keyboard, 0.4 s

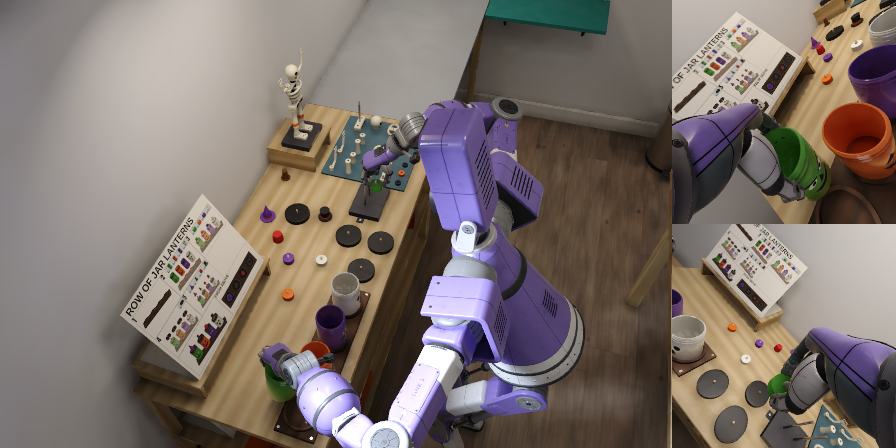R 47 1248 1186, 0 100 0, -100 0 2, 19, tips 15 23 125, 15 68 125, 6 45 63, -10 43 56. L -216 1393 671, -12 99 -2, 59 5 -81, 73, tips 16 -4 125, 21 -92 126, 4 -93 125, -12 -89 122. Base. Camera 1552, -4 77 64, 100 6 0

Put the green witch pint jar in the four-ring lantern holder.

R> x15 L> d34 f16 s44 i1 l5 x15
